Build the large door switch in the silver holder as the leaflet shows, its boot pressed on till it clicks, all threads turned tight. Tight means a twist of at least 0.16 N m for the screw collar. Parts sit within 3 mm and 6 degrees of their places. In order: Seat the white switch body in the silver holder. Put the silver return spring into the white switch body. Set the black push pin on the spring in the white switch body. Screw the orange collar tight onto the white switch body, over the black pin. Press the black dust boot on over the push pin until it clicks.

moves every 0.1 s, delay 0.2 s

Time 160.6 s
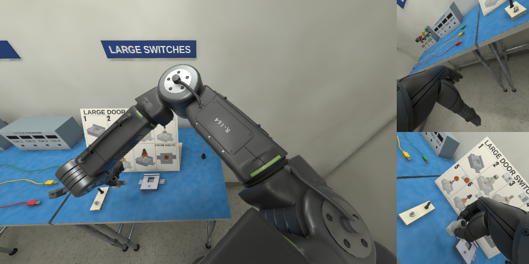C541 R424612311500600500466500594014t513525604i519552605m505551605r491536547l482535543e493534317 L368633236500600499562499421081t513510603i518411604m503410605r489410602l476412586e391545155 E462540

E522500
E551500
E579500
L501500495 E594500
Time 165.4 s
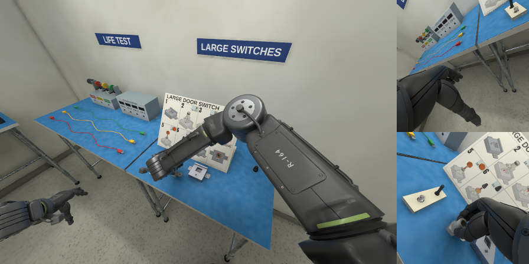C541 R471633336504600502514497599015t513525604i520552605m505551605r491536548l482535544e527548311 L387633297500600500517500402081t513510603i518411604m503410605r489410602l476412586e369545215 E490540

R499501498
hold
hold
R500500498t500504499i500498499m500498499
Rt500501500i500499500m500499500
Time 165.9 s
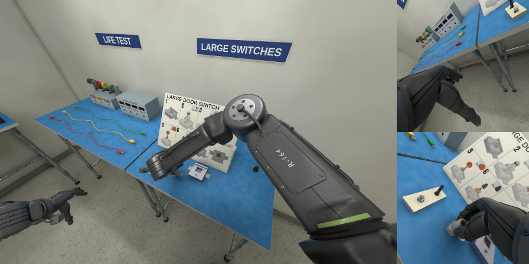C541 R471633336504600502514497599015t513524605i520552605m505551605r492536549l482535544e527548311 L387633297500600499517499402081t513510603i518411604m503410605r489410602l476412586e370545215 E490540

Rt500499500i500501500m500501500
R499499499t500499500i500502500m500501500
R499493498500496500500t500498500i500502500m500502500
R499488498500491500500t500497500i500503500m500503500
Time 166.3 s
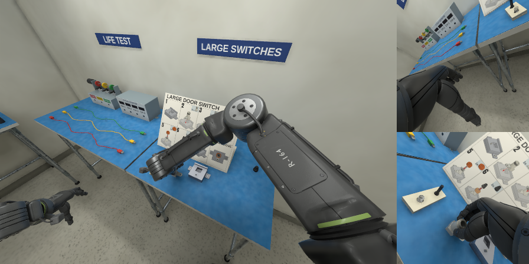C541 R472632336504600502514497599017t513523605i520553605m505552606r492536549l482535544e528547311 L387633297500600499517499402081t513510603i518411604m503410605r489410602l476412586e370545215 E490540

R499488498499480500500t500494500i500506500m500507500r500499501l500499501
R499492499498469500500t500490500i500511500m500512500r500498503l500499503e540499508
R499495499498460500500t500491500i500511500m500512500e552513510
R500496499498456500500r500499503e559519509
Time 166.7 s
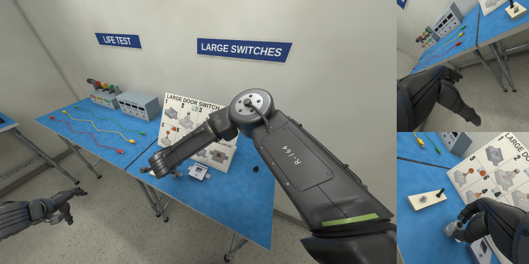C541 R471629336504600502499498600026t513519605i520558605m505557606r492535550l482534545e531545311 L387633297500600500517499402081t513510603i518411604m503410605r489410602l476412586e370545215 E490540

R501495499499454500500r500499502l500500501
R501495499499452501500r500500502l500500501
R500495498498452501500r500500502l500500501
R499496497498452501500l500500501
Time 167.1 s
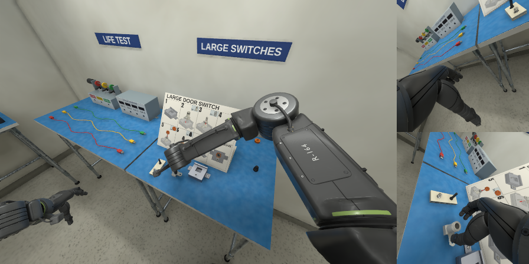C541 R471627336503600502449500586044t513512605i520567605m505567606r492533553l482534548e546548314 L387633297500600499517499402081t513510603i518411604m503410605r489410602l476412586e369544215 E490540

R500496497498455501500l500500501e514485497
R499496497499458501500r500500501e513494498
R499495500499459501500l501499501e516517501
R498495500499458502500e520539502
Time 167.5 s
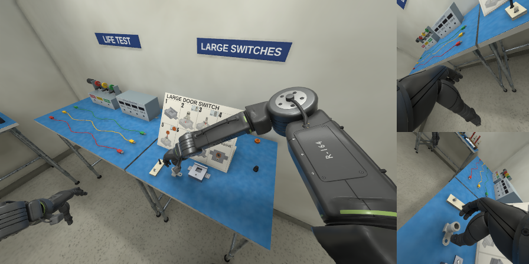C541 R472625335503600500411502545044t513511605i520567605m505568606r492533555l482534549e554545313 L387633297500600499517499402081t513510603i518411604m503410605r489410602l476412586e369544215 E490540

R499495498499458502500
R500496497499460502500
R500497496499466502500
R500498497500474501500
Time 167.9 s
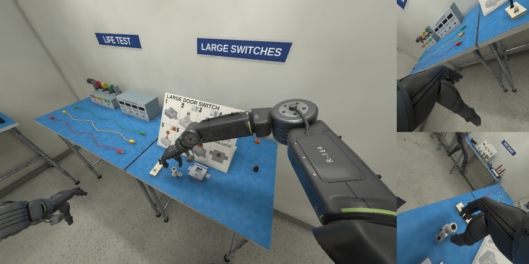C541 R471623336501600501400501498044t513511605i520567605m505568606r492533555l482533550e558552314 L387633297500600499517499402081t513510603i518411604m503410605r489410602l476412586e369544215 E490540

R499498497500483501500
R499499498500490500500
hold
hold
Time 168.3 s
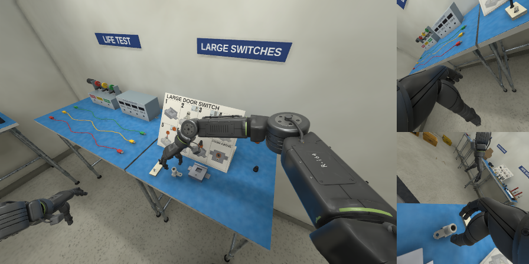C541 R472622336499600500405499469044t513511605i520567605m505568606r492533555l482533550e558561314 L387633297500600499517499402081t513510603i518411604m503410605r489410602l476412586e369544215 E490540

hold
hold
R499511498t500505500i500495500m500495500
R499521499501499500500e497512499
R499526499t500505500i500495500m500494500
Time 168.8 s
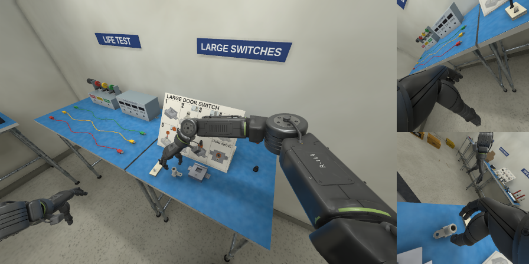C541 R472622336500600500406499466044t513511605i520567605m505568606r492533555l482533550e557562314 L387633297500600499517499402081t513510603i518411604m503410605r489410602l476412586e369544215 E490540

R500523499t500505500i500495500m500494500
R500517498t500505500i500495500m500494500
R500511498t499505500i500495500m500494500
Rt499506500i500495500m500494500
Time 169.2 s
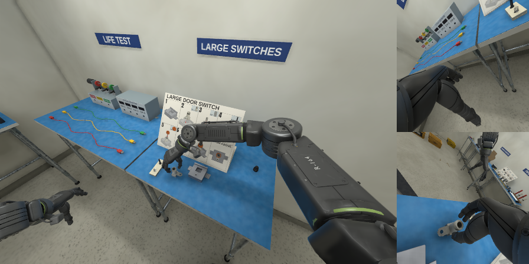C541 R472630336499600500406499465031t513517605i520560605m505560606r492533555l482533550e556565314 L387633297500600499517499402081t513510603i518411604m503410605r489410602l476412586e369544215 E490540

R499502498t500506500i500495500m500494500
Rt500506500i500495500m500494500
Rt500506500i500495500m500494500
Rt500503499i500499500m500498499
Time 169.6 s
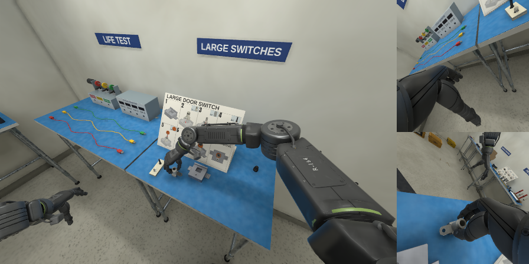C541 R472632336499600500406499465018t513524605i520555605m505553606r492533555l482533550e555567314 L387633297500600499517499402081t513510603i518411604m503410605r489410602l476412586e369544215 E490540

R499500498500501499500t501509497i499497499m500496498r500501499
R500496498500503500500t501514495i499495498m500494496r500500498l500500498
R500490498500507501500t502517494i498493497m500492496r500500497
R503484499499516502500
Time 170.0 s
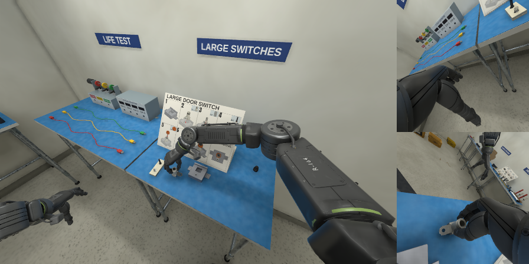C541 R472632336500600500406500466015t513525605i520553606m505552606r492534555l482533550e555567314 L387633297500600499517499402081t513510603i518411604m503410605r489410602l476412586e369544215 E490540

R508481499498525503500t501515495m499492497r500500498l501500498e526480498
R515479499496534504500i499492498r500500498e533471496
R522479499495541505500r500500498l501500498e535461493 L499500495
R527482499493545505500e534458490
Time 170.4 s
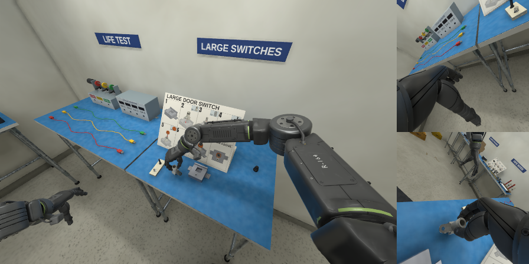C541 R473626336497600499401497486014t513526604i520554605m505551605r492533552l483533547e560562313 L387633297500600499517499402081t513510603i518411604m503410605r489410602l476412586e369544215 E490540

R530486497492546505500m500494497r500500498l500500498e538475487
R532491498491546505500e541501486
R533495501490547505500e543519485
R534500503490547504500i498490497m500496498r500501498l500501499e538522485
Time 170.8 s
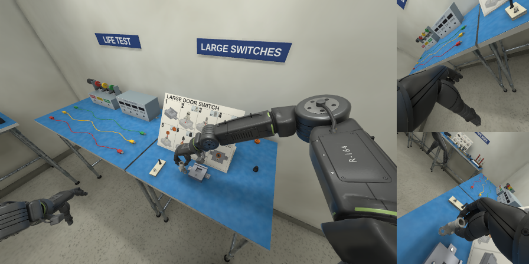C541 R483620337489599495408492538012t512527604i521554606m505549605r492533550l483533545e571548311 L387633297500600499517499402081t513510603i518411604m503410605r489410602l476412586e369544215 E490540

R534503503489546503500e530519486
R529507502489542502500e523515489
R524510501490536502500e515510493
R517511500492527501500e508507495
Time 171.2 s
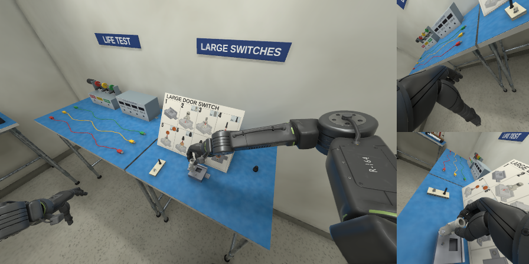C541 R495620338480598491443496582012t512527604i520554606m505549605r492534548l482534544e584555306 L387633297500600499517499402081t513510603i518411604m503410605r489410602l476412586e369544215 E490540

R511510499494519500500r499501499l500501499
R506507498496512500500t502511497i498491497m500497499
R502505498498507500500t502509497i498492497m500498499
Rr500501499
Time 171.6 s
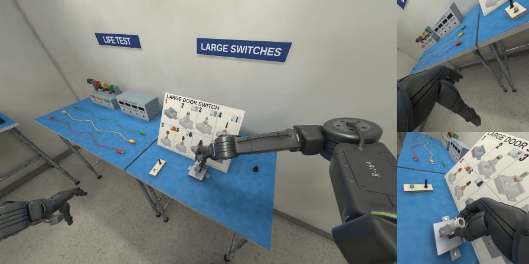C541 R501623339475596489472504596012t512527604i520554606m505549605r492535548l482535543e588558304 L387633297500600499517499402081t513510603i518411604m503410605r489410602l476412586e369544215 E490540

Ri499492498
Ri499493498r500501500
hold
hold
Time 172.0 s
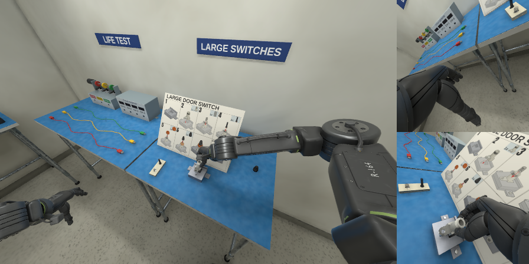C541 R501623339474596489476505597013t512526604i520554605m505550605r492535547l482535543e588559304 L387633297500600499517499402081t513510603i518411604m503410605r489410602l476412586e369544215 E490540

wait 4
R499503498500501501500
R500505498501504503500
R502507498501506504500
R502507498502505504500
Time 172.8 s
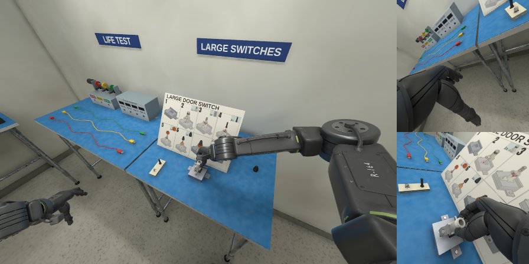C541 R501624339474596489476505597013t512527604i520554605m505550605r492536547l482535543e588560304 L387633297500600499517499402081t513510603i518411604m503410605r489410602l476412586e369544215 E490540

R501507498501503503500
R501506499
R503504499
R504503500
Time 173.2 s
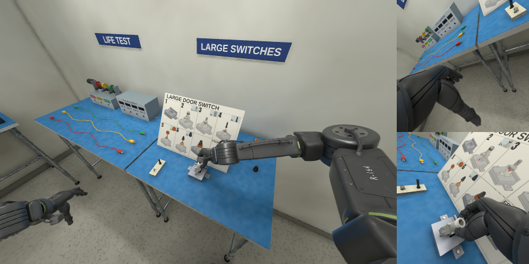C541 R502626339468595492481502598013t512527604i520554605m505550605r492536547l482535543e590563302 L387633297500600499517499402081t513510603i518411604m503410605r489410602l476412586e369544215 E490540

R504501500
R503501500500500499500
R501501499t501509498i499491498m500498500
R499502498501500498500
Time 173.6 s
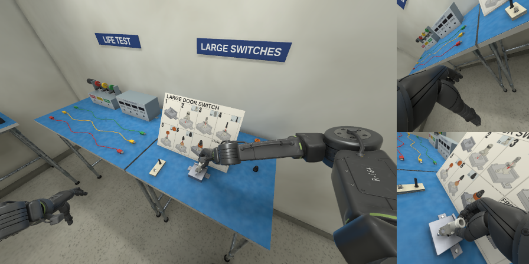C541 R503626340468594492482502598013t512527604i520554605m505550605r492536547l482535543e591563302 L387633297500600499517499402081t513510603i518411604m503410605r489410602l476412586e369544215 E490540

R497503497502500495500
R496503497503500492500
R495503496505500489500
R494504496506500486500
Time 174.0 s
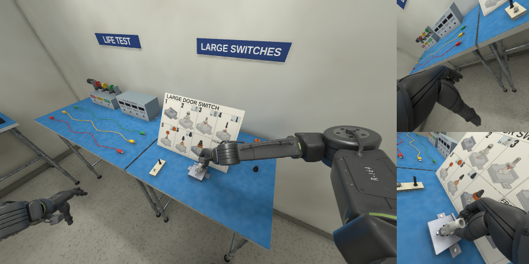C541 R503627340471596493482502598013t512526604i521553606m505550605r492536547l482535543e590563302 L387633297500600499517499402081t513510603i518411604m503410605r489410602l476412586e369544215 E490540

R493505495507500484500
R492505495506500485500t502511497i498492497e477495512
R492504495505500489500e482495509
R493505496504500492500t502512497i498491497e487497506
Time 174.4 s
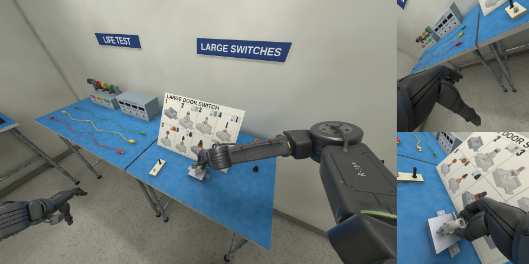C541 R502628339487599500482498598013t512526604i521553606m505550605r492536547l482535543e584563306 L387633297500600499517499402081t513510603i518411604m503410605r489410602l476412586e369544215 E490540

R494505496e493499503
R496506497m500497499
R497505498500500500500
R498504498
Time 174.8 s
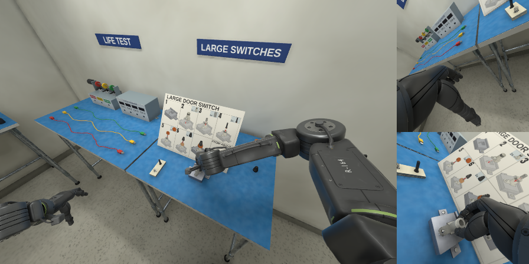C541 R501630338496600504482495598013t512526605i520554605m505550605r492536547l482535543e577563309 L387634297500600499517499402081t513510603i518411604m503410605r489410602l476412586e369545215 E490540

R499503498t503514495i498490496m500497498
hold
Ri498489496
Rt503514496
Rt503513496i499491497
Rt502505500i499500501m500494496
Rt501491502i499514503m500487483r500500501l500500501
